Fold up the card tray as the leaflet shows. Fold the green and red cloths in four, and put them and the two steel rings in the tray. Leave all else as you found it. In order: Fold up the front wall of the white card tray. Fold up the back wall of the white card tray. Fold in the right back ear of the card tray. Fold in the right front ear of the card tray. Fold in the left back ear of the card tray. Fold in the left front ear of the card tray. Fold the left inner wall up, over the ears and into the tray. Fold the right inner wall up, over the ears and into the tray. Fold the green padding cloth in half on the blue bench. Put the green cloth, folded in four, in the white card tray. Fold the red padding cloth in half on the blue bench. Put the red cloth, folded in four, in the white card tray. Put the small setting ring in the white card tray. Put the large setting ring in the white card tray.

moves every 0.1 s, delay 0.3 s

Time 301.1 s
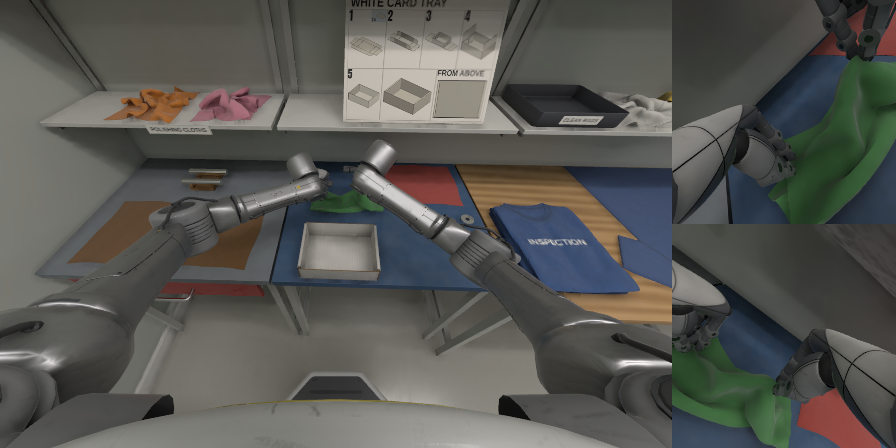C550 R526635410500600506504494600000t517542635i518556636m507548568r489547560e580605314 L487652416501600501470502405000t516463635i525448635m506449635r488449631e421591324 E500550

Rt505537482 Lt504469486i494516492
Rt505537482 Lt503470486i494517491
Rt505537482 Lt504469486
Rt505537482 Lt504469486m499502499
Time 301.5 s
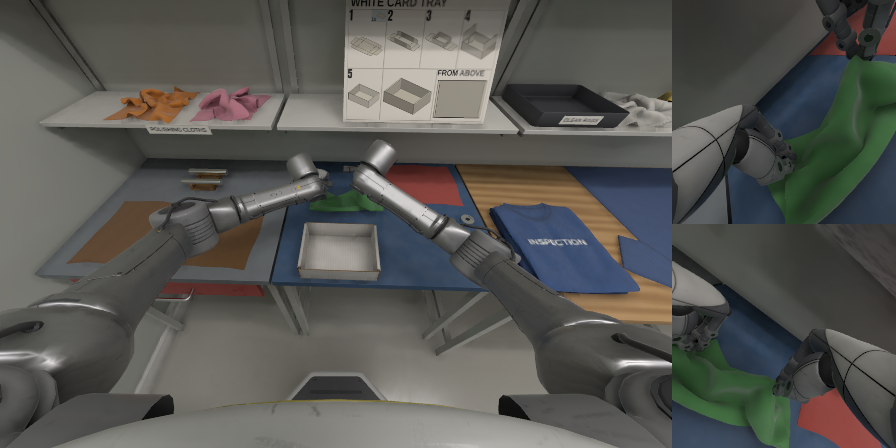C550 R526635410500600506504494600000t517542635i518556636m507548568r489547560e580605313 L487652416501600502470502405000t517459634i526449635m505455632r488449631e421591324 E500550

Rt505537482 Lt504470486i494518491
Rt505537482 Lt503470486
Rt505537482 Lt503470486
Rt505537482 Lt503470486
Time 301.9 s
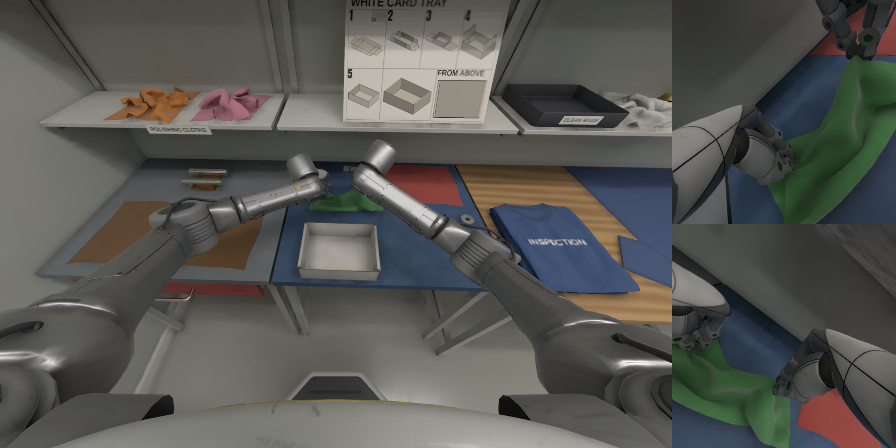C550 R526635410500600506504494600000t517542635i518556636m507548568r489547560e580605313 L487652416501600502470502405000t517458634i526447635m506456631r488449631e421591324 E500550

Rt505537482 Lt503471486
Rt505537482 Lt503471486
Rt505537482 Lt503471486
Rt505537482 Lt503471486
Rt505537482 Lt503471486
Rt505537482 Lt503471486
Rt505537482 Lt503471486
Rt505537482 Lt503471486
Rt505537482 Lt503471486
Rt505537482 Lt503471486
Rt505537482 Lt503471486
Rt505537482 Lt503471486
Rt505537482 Lt503471486
Rt505537482 Lt503471486
Rt505537482 L499501499t503471486
Rt505537482 L499497498501499500500t503471486
Rt505537482 L499492497501498500500t503471486
Rt505537482 L499489497501498500500t503471486
Rt505537482 L499487497502499499500t503471486
Rt505537482 L498487496502499499500t503471486
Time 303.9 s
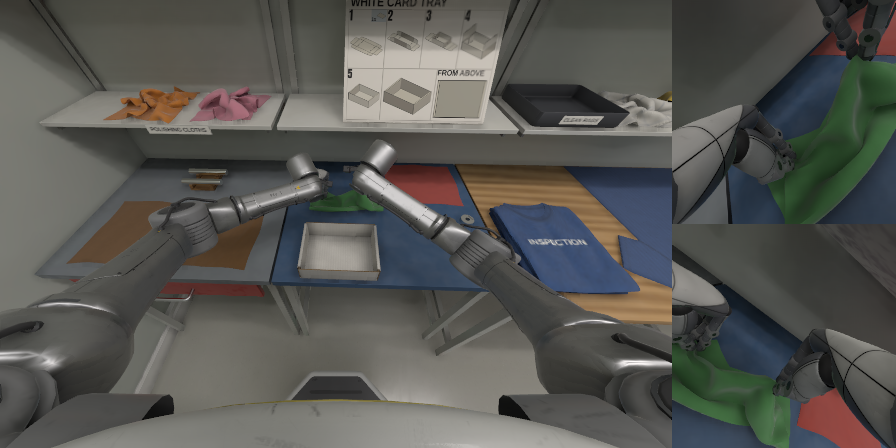C550 R526635410500600506504494600000t517542635i518556636m507548568r489547560e580605313 L487652416501600502470502405000t517457633i526447635m505456631r488449631e420591324 E500550

Rt505537482 L498488496501498500500t503471486
Rt505537482 L500492498501499500500t503471486
Rt505537482 L500496499t503472486
Rt505537482 Lt503472486
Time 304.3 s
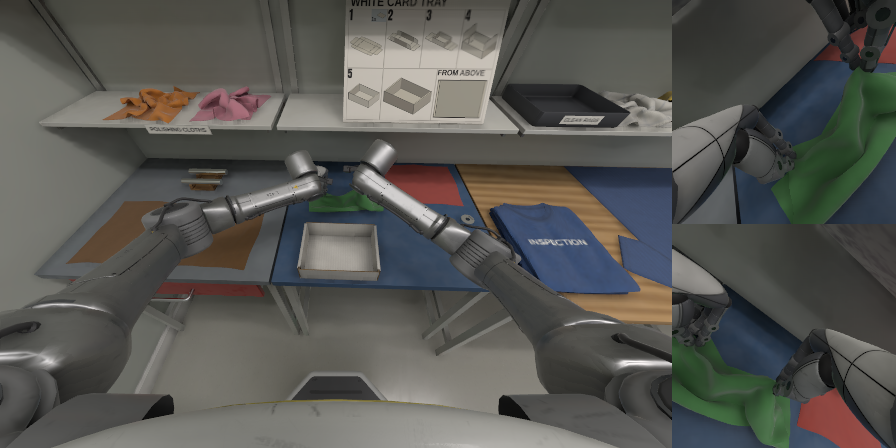C550 R526635409500600506504494600000t517542635i518556636m507548568r489547560e580605313 L486647415502600504472505404000t517457633i526447635m505456631r488449631e417591323 E500550

Rt505537482 Lt503472486
Rt505537482 Lt503472487
Rt505537482 Lt503472487
Rt505537482 Lt503472487
Rt505537482 Lt503472487
Rt505537482 L501499499t502481491i496512494m500497500r500495501
Rt505537482 L503499499499500500500t499499498i499495500m501487503r500485501
Rt505537482 L503498498t497515501i499484501m500475505r500480502
Rt505537482 L503498498499500500500t497519501i499480500m501472505r500486500
